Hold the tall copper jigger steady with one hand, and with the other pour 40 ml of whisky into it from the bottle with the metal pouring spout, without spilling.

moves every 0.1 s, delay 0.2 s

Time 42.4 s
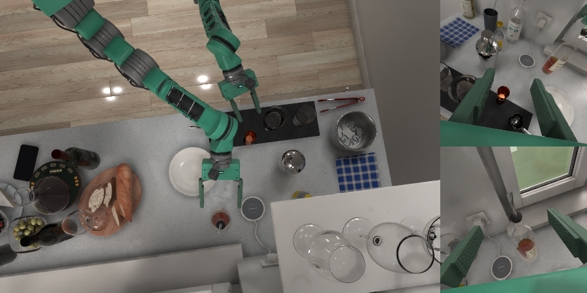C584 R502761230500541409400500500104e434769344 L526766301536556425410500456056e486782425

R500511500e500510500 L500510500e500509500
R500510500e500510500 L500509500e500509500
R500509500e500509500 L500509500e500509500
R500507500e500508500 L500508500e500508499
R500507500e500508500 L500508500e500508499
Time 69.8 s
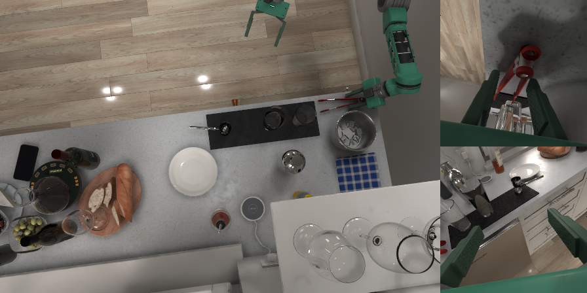C584 R538795380470542414405500532104e559839497 L632841334439579490517500401042e674813433

L499500500
L500500500500500500485
hold
hold
hold
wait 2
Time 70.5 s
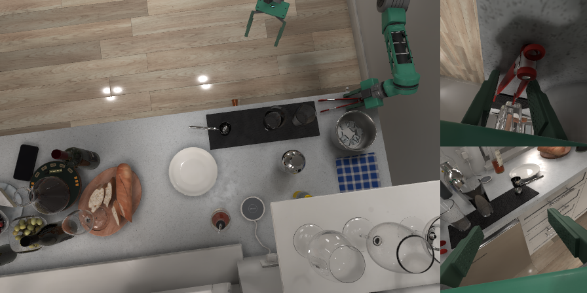C584 R538795380470542414405500532104e559839497 L631842334439579490517500401040e674813432

hold
hold
L499495500
L499489500
L500481500
L501478500
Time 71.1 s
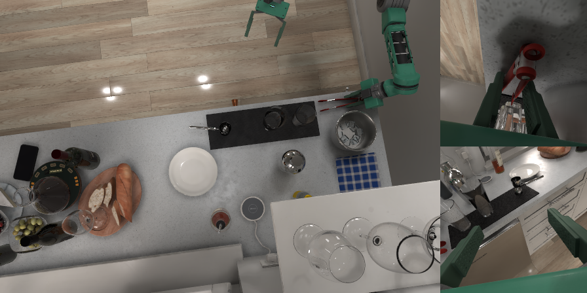C584 R538795380470542414405500532104e559839497 L631841334440579490517500401029e674812432

L501480499
L500485499
L500492500
hold
hold
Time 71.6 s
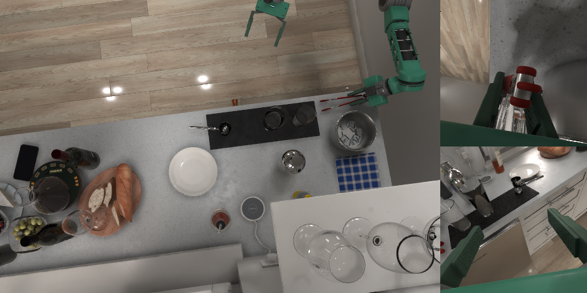C584 R538795380470542414405500532104e559839497 L631833334440579489517500401029e674809431

hold
L500494500
L500487500
L499477499
L500472499
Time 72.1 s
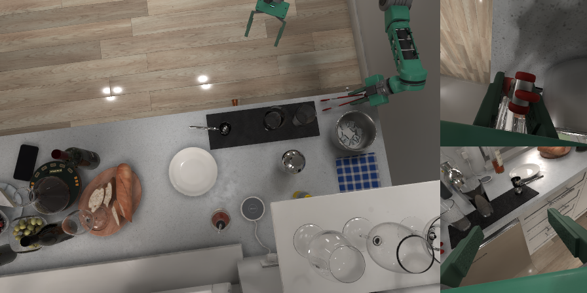C584 R538795380470542414405500532104e559839497 L631831334440579490517500401029e674808431

L500468500
L500470500
L500475500
L500482500
L500490500
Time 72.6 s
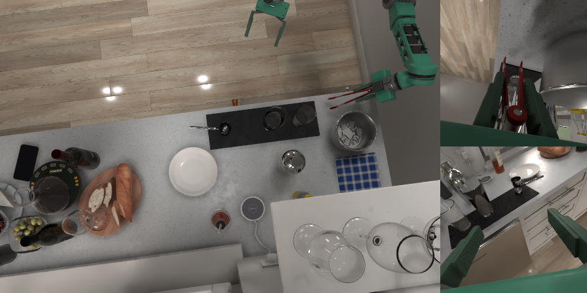C584 R538795380470542414405500532104e559839497 L631816334440579490517500401029e673799429

L500496500
hold
hold
L501499507500499500500
L503499516500498500500
L505499527500496500500
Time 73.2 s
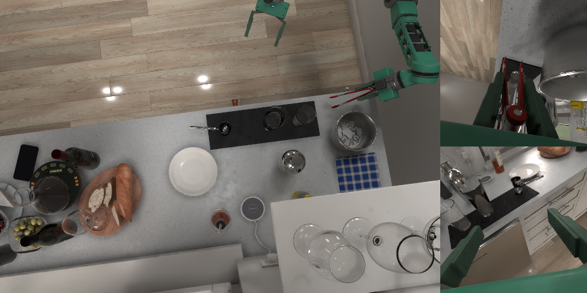C584 R538795380470542414405500532104e559839497 L631813334440579490517500401029e673797428

Re500499500 L507499535500495500500e503523529
L508497544500494500500
L510497550501493500500
L512501553502491499500
L514509553502489498500
